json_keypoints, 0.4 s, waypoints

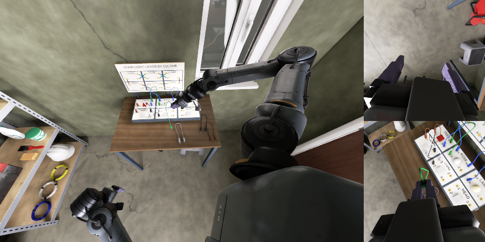R 404 -498 1095, 64 5 -77, 7 -100 0, 12. L 490 62 950, 0 0 -100, 0 -100 0, 94. Base. Head -69 57. Camera 184 -65 1668, 19 -51 -84, -93 -36 0
{"right": {"points": [327.6, -503.9, 1187.2, 402.8, -482.4, 1094.8, 405.1, -514.1, 1094.8]}, "left": {"points": [490.1, 62.0, 1069.8, 490.0, 5.0, 949.9, 490.0, 119.0, 949.8]}, "base": [0.0, 0.0, 0.000], "head": [-1.201, 0.998]}

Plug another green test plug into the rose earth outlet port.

{"right": {"points": [329.3, -502.6, 1187.5, 405.0, -487.4, 1095.1, 406.3, -507.4, 1095.0]}, "left": {"points": [491.9, 63.1, 1070.5, 491.9, 6.0, 950.6, 491.8, 120.0, 950.5]}, "base": [-6.8, -2.9, 0.000], "head": [-1.199, 0.999]}
